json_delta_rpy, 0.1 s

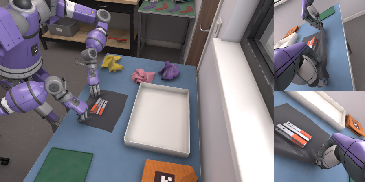R 403 -237 45, -14 0 -99, 99 0 -14, 0, tips 14 46 122, 22 55 126, 3 54 126, -13 47 122. L 375 -26 16, 2 -3 -100, -50 87 -4, 50, tips 15 -14 124, 22 -79 125, 4 -80 125, -13 -80 122. Base. Camera 790 -712 762, -15 71 -69, 97 24 3

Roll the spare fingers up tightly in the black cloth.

{}
